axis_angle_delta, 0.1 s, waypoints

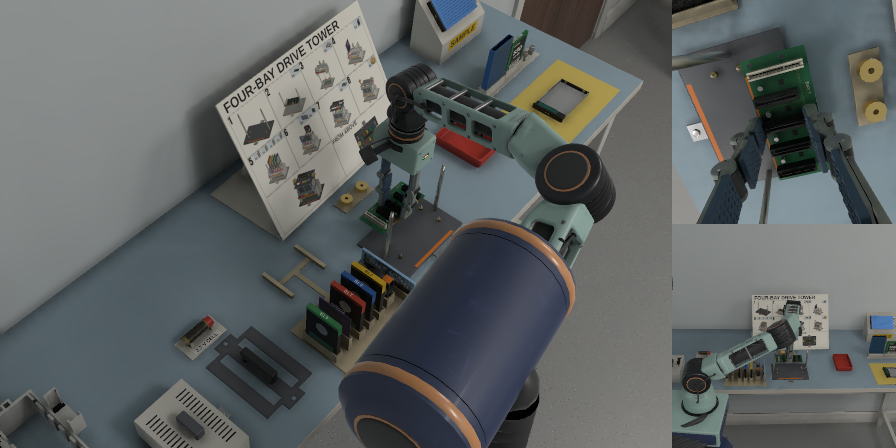R 448 -352 70, -1 0 -100, 99 13 0, 41. Base. Camera -198 462 1212, 45 -46 -76, -68 -74 4

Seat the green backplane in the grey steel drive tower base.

position: 0.0 0.0 -0.6; rotation: -0.07 -0.99 -0.12 0.2; gripper: 3.1
base: 0.0 0.0 0.0
